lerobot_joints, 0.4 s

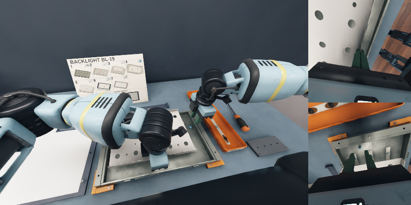R joints 131 55 -114 119 -86 76 -28, 437 -259 92, 1 0 -100, -100 0 -1, 30. L joints 112 5 -93 117 86 -88 22, 305 -43 81, 1 0 -100, -100 -1 -1, 1. Torso joints 431. Base. Head -10 45. Camera 181 -15 493, 70 -13 -70, -18 -98 0
{"right_j1.pos": 131.5, "right_j2.pos": 54.8, "right_j3.pos": -114.0, "right_j4.pos": 118.9, "right_j5.pos": -86.4, "right_j6.pos": 76.4, "right_j7.pos": -28.4, "right_grip.pos": 27, "left_j1.pos": 112.0, "left_j2.pos": 5.4, "left_j3.pos": -93.1, "left_j4.pos": 117.2, "left_j5.pos": 86.4, "left_j6.pos": -88.2, "left_j7.pos": 22.3, "left_grip.pos": 1, "t1.pos": 430.7, "forward.pos": 0.0, "left.pos": 0.0, "turn_left.pos": 0.0, "pan.pos": -10.2, "tilt.pos": 44.7}

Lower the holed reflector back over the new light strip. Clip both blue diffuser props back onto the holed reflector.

{"right_j1.pos": 131.5, "right_j2.pos": 54.9, "right_j3.pos": -114.0, "right_j4.pos": 118.9, "right_j5.pos": -86.5, "right_j6.pos": 76.4, "right_j7.pos": -28.4, "right_grip.pos": 27, "left_j1.pos": 108.6, "left_j2.pos": 0.8, "left_j3.pos": -96.6, "left_j4.pos": 114.3, "left_j5.pos": 81.7, "left_j6.pos": -86.1, "left_j7.pos": 24.3, "left_grip.pos": 0, "t1.pos": 430.7, "forward.pos": 0.0, "left.pos": 0.0, "turn_left.pos": 0.0, "pan.pos": -10.2, "tilt.pos": 44.7}
